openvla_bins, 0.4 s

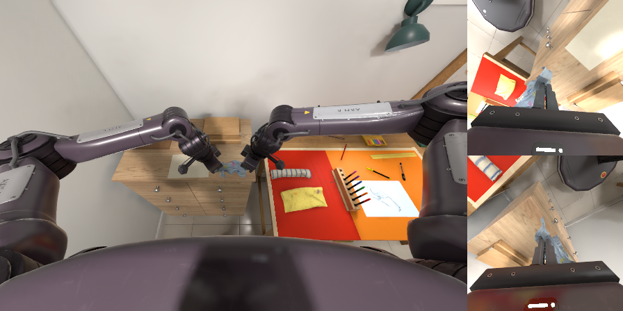R 48 40 646, -27 41 87, -46 74 -49, 2. L -68 42 645, 25 38 89, -58 -68 45, 2. Base. Head 0 56. Camera 1629, 0 -56 -83

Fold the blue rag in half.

128 157 127 127 129 127 0 128 157 127 127 127 129 0 128 128 128 128 128
